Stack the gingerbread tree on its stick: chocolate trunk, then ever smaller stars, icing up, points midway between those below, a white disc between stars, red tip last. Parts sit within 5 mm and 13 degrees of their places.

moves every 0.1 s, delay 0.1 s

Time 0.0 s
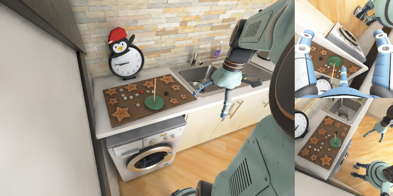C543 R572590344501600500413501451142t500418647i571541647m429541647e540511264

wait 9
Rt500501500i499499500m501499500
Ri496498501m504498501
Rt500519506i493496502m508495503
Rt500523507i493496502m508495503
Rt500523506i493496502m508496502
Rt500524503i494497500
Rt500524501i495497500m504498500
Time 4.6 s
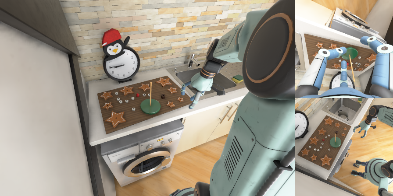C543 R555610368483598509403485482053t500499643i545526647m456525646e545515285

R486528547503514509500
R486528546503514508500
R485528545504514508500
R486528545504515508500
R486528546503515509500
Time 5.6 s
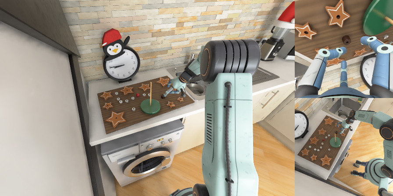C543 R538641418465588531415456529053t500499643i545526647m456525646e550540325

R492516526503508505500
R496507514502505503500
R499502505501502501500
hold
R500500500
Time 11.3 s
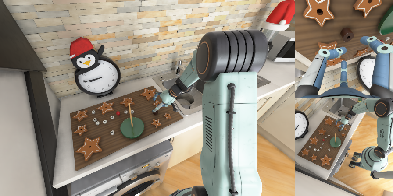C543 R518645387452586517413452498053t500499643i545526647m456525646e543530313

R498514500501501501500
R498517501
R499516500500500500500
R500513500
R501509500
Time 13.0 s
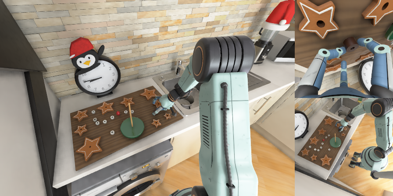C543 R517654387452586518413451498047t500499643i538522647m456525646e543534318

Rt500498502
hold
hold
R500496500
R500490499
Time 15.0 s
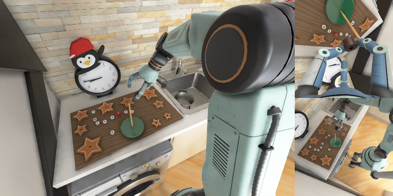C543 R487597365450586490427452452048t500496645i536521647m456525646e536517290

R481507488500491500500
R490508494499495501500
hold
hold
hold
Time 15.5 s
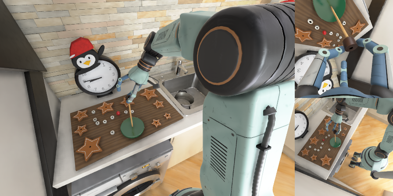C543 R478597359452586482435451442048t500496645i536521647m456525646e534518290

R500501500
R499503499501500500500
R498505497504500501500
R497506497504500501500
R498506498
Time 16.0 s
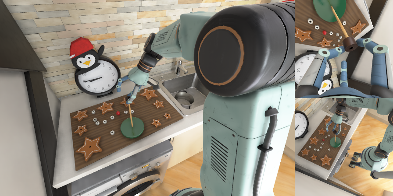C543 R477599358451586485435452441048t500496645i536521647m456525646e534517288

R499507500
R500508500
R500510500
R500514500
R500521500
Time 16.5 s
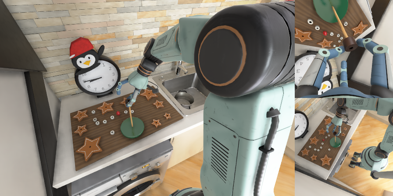C543 R477604358451586486435453440048t500496645i536521647m456525646e533518290

R500530500
R500536500
R500538500
R500539500
R500538501
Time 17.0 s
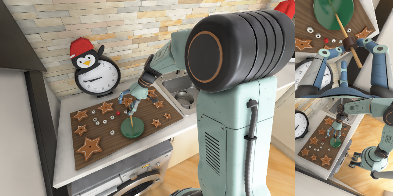C543 R477622358451586486435453440048t500496645i536521647m456525646e531522298

R500538501
R500538501501501500500t500503497
R500536501t500504496
R500533501
R500526500t500503498
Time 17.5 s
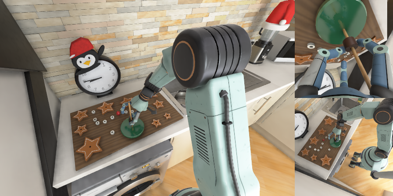C543 R477640358451586486435453440047t500498643i536522647m456525646e528527306

R500518500t500501500
R500509500
R500503500t500501501
Rt500500501
hold
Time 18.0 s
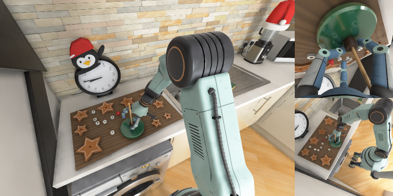C543 R477649358451586486435453440046t500499643i536522647m456525646e526530310

hold
Rt500499500i506504501m494504500
Rt500498500
Rt500497500i506504500m494504500
Rt500499500i506503500m494503500
Rt500501500i506503500m495503500
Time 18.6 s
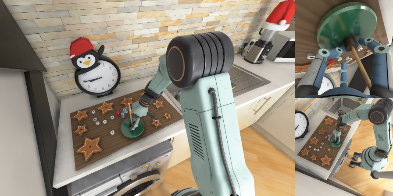C543 R477649358451586487435453440057t500497643i542525648m450529647e526530310

Ri506503500m496502500
Ri506503500m496502500
Rt500501499i506503499
Ri506503499
Ri506503499
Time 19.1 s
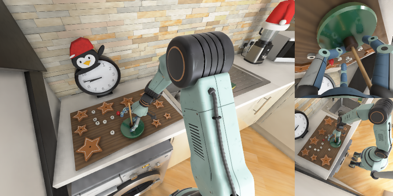C543 R477649358451586487435453440066t500498643i551529648m445532647e526530310

Ri505503499m499501500
hold
R501499500
R505492501
R511485502
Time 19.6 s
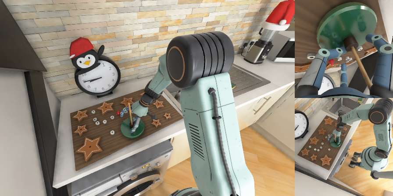C543 R477648358451586487435453440071t500499642i556533647m444533647e527530309

R521484505499503500500
R527488510499506499500
R522494516498511499500
R513499521497516499500
R508502522497518498500
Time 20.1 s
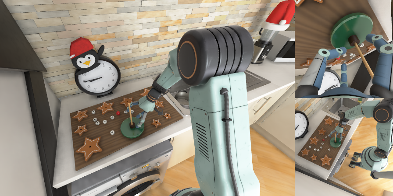C543 R488642364450586491427452450071t500499642i556533647m444533647e532528308

R507502522497518498500
R508502522497518499500
R508502523497518499500
R508502523497519498500
R508502523498519498500
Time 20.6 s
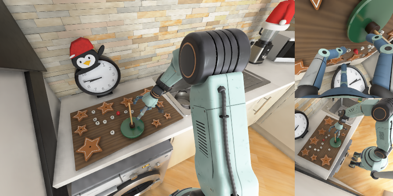C543 R492643375451587502415452477071t500499642i556533647m444533647e533529311

R509503522498518498500
R509503522497518498500
R509502523497518498500
R509503522497518499500
R508503522498519499500
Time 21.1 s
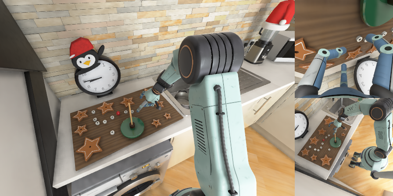C543 R496644388456589513411455510071t500499642i556533647m444533647e534532314

R508502522498518498500
R508502522497518498500
R509503522497518498500
R509503522497518498500
R508503522498519498500
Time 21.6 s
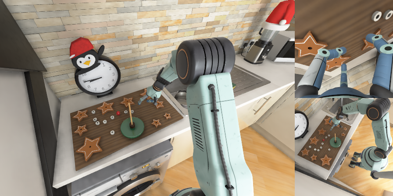C543 R502646402466591523421459546071t500499642i556533647m444533647e533536319

R508502523498519498500
R508502523497518499500
R509503523497518499500
R509503522497519498500
R508502521498518498500
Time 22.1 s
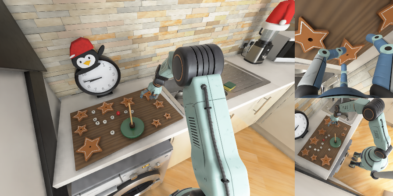C543 R507648415477593527441464572071t500499642i556533647m444533647e532543325

R507502519498516498500
R505502512499510499500
hold
hold
hold
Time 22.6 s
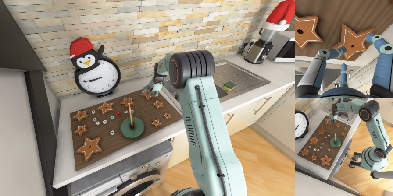C543 R509648421484594529455467583071t500499642i556533647m444533647e532546328

Rt500508494
Rt500511492
hold
Rt500505496
hold
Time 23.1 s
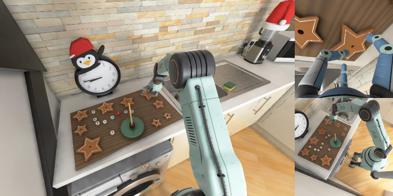C543 R509648421484594529455467583076t500509635i556533647m444533647e532546328

hold
hold
hold
hold
R498509499
R496518497t500502497
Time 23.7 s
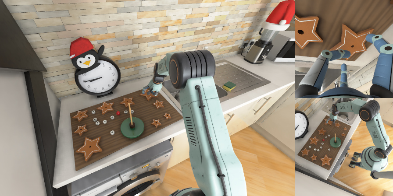C543 R509649421484594529455467583077t500510634i556533647m444533647e531546328

R497519498
R499513499t500502497
R500507500t500501498
Rt500500499
Rt500500499
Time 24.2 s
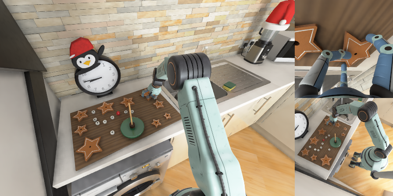C543 R508656420484594529455467583078t500512631i556533647m444533647e531549330

Rt500500498
Rt500500498i491494500m509495500
Rt500500498i485491501m515491501
Rt500500498i485491501m515491501
Rt500501497i486492500m515491500
Rt500501497i485492498m515491498
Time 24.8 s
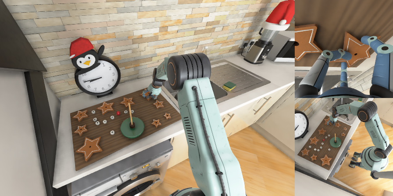C543 R508656421484594529455467583062t500512628i545526647m454527647e531549330

Ri485492498m515491498
Ri485494498
Rm514495499
hold
Rt500500501
hold
Rt500500502
hold
R500501499
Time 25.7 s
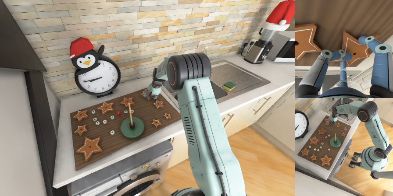C543 R508655421484594530454467583058t500513626i543522647m456523647e531549330

R500497499
R500490498
R497478495499503500500
R493469488500507500500
R487465478500512500500
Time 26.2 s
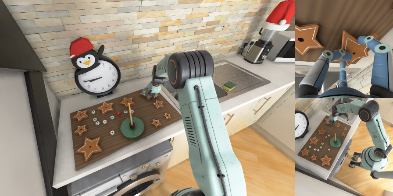C543 R507649419485595529457467584056t500513627i543521647m456521647e530546328

R483466470500516500500
R481468467500518499500
R480467467499519499500
R480468467499518500500
R480468467500518500500
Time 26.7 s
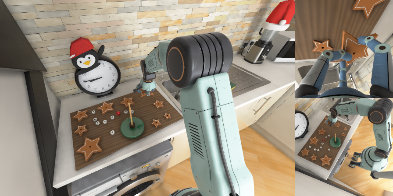C543 R497629401496594533488467594056t500513627i543521647m456521647e526529308

R480467466500519500500
R480467467499519500500
R481468467499519500500
R480468468500519500500
R480468468499519500500
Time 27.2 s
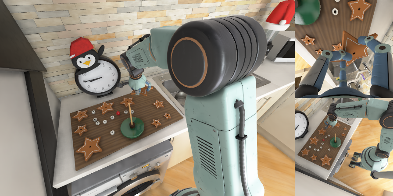C543 R486611382507594533521467592056t500513627i543521647m456521647e525521293

R480468467499519500500
R480471467500519500500
R480477467500518500500
R479487466499518500500
R479498467499518500500
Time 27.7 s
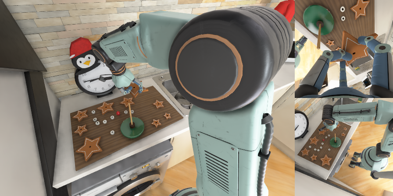C543 R476598364517594528551467579056t500513627i543521647m456521647e524518285

R482506472499516500500
R486510478500512500500
R493507488500506500500
hold
R500500500
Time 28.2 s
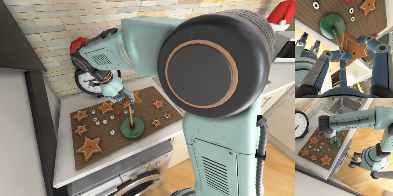C543 R470600354522594525565467569056t500513627i543521647m456521647e521519284

hold
R500500499
R501501493500500499500
R503502486
R503502482501501499500
R503502483502501498500
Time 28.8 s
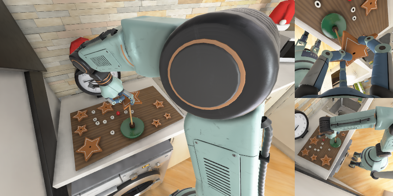C543 R471601350523594525564466569056t500513627i543521647m456521647e522518282

R502504490501500499500
R501506497
R500507500
R500509500
R500515500
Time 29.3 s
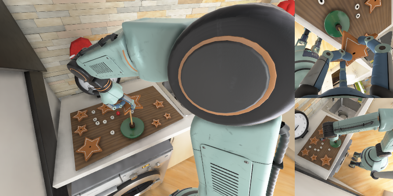C543 R472604347524594526564465568056t500513627i543521647m456521647e523517281

R500522500
R500530500
R500537500
R500540500
R500540500
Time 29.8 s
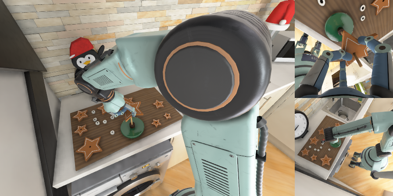C543 R472617347524594525564465568056t500513627i543521647m456521647e519519284

R500538501
R500538501
R500536500
R500531500
R500522500
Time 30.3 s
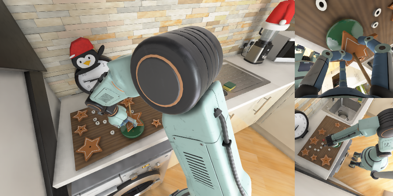C543 R472639347524594525564465568056t500513627i542520647m456520647e511525290

R501514500
R501507500
hold
hold
R500500500500500500500t500500497i515509499m486508499
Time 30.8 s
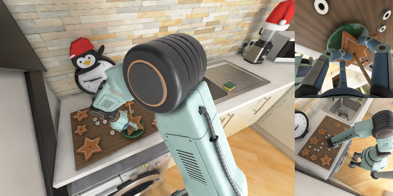C543 R472646347524594526564465568056t500513627i542520647m456520647e508527293

Rt500500498m485509499
Rt500500498i515509499m485509499
Ri510507499m491506499
Ri500502500m501502500
Ri496500500m505501500
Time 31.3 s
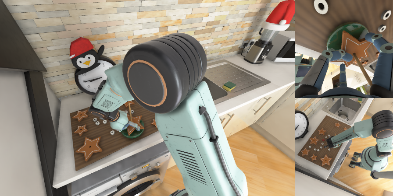C543 R472646347524594526564465568080t500513624i558530646m441530647e508527293

Ri494499500m507500500
hold
Rt500500501
hold
Rt500500501
Rt500500501
R499499500t500499502
R497492497t500499502
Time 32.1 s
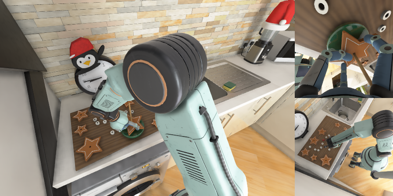C543 R472645347524594526564465568073t500514626i553530646m447530647e508527293

R492485494
R480485491500498499500t500501498
R468490493501495498500
R462496509501492497500t500501497
R461501526502489496500
